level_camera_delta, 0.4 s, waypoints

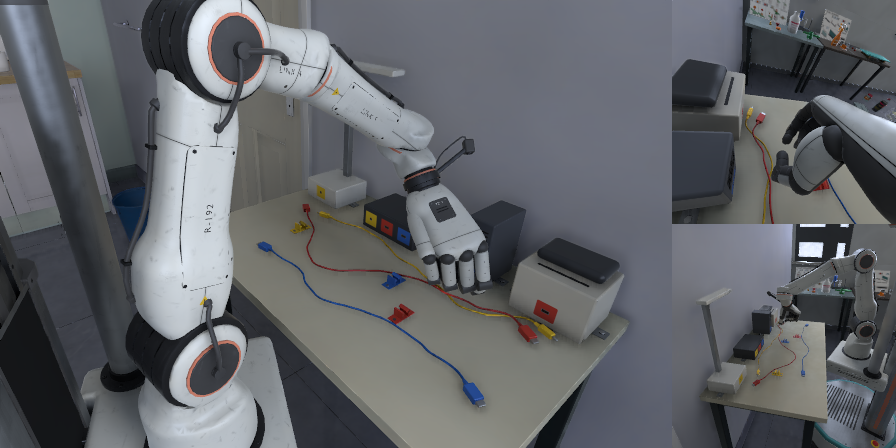R 246 466 633, 26 96 9, 25 3 -97, 4, tips 24 48 155, 26 86 156, 9 61 106, -14 57 94, -31 55 85. Base. Camera 530, 1 48 88, 100 -2 0

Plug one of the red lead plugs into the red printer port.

R496535533504551492501t500500500i500500500m500500499r500500500l500500500 B500500500
